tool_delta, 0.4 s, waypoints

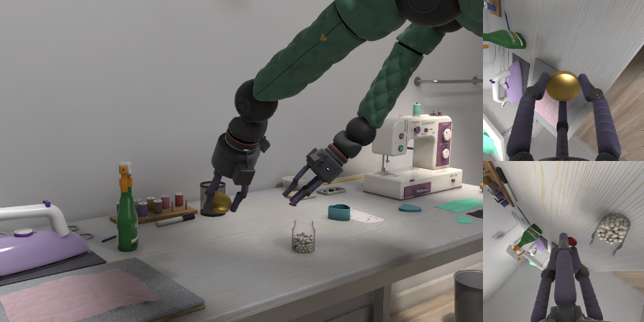R 133 328 1366, -70 71 0, 71 70 -1, 24. L -45 262 1060, -29 85 44, 94 35 -5, 54. Camera 455, 0 17 99, 100 0 0

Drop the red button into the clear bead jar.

R452533495502498497494 L500500500500500500488
